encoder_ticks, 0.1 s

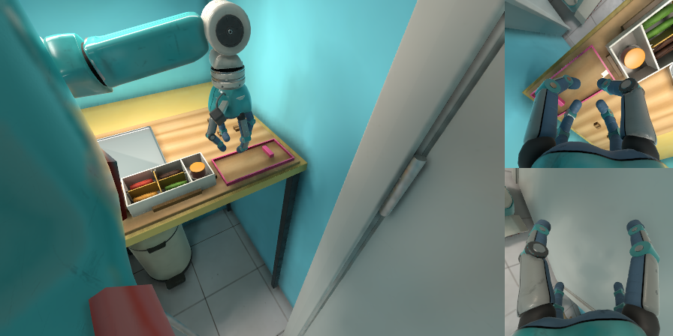R joints -28 7 9 64 110 -28 -46, 189 -364 689, 73 16 -66, 38 -91 20, 126, tips 0 -73 123, 72 0 123, 0 72 123, -72 0 123. L joints 4 43 -9 108 46 -101 20, 340 401 943, -2 -3 -100, -100 2 2, 37, tips 0 25 123, 25 0 123, 0 -25 123, -25 0 123. Torso joints 637. Base. Head 52 43. Camera 127 65 1237, 45 57 -68, 78 -62 0
1729,2124,2146,2778,3303,1726,1524,126,0,-73,123,72,0,123,0,72,123,-72,0,123,2092,2533,1940,3278,2570,899,2272,37,0,25,123,25,0,123,0,-25,123,-25,0,123,637,0,0,2048,2634,2538

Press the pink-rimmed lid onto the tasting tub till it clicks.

1729,2124,2146,2778,3303,1726,1524,126,0,-73,123,72,0,123,0,72,123,-72,0,123,2165,2440,1958,3187,2473,879,2482,29,0,23,122,21,0,121,0,-22,121,-21,0,121,637,0,0,2048,2633,2537
